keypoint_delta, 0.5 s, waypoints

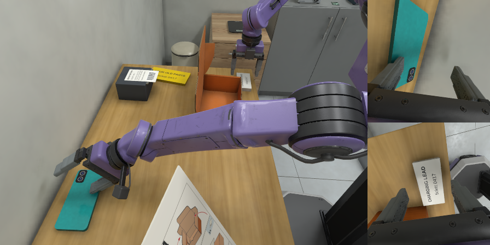R 244 513 838, 0 100 0, 99 0 -12, 84. L -253 503 333, -83 55 -10, -55 -84 -6, 93. Base. Camera 566, 0 69 73, 100 0 0

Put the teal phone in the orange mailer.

R500500500 L562493529503530514533519508 B500500500
